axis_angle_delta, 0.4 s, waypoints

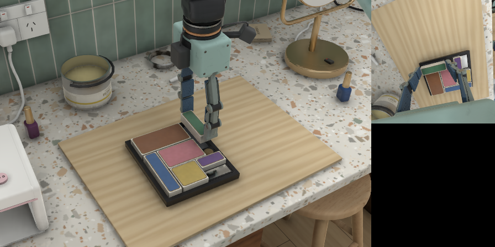R 549 163 67, 0 0 -100, -97 -22 1, 76. Camera -165 407 682, 73 -22 -64, -28 -96 2

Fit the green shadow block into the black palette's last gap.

position: 0.0 0.0 -0.9; rotation: 0.55 0.84 -0.01 0.5; gripper: 7.0
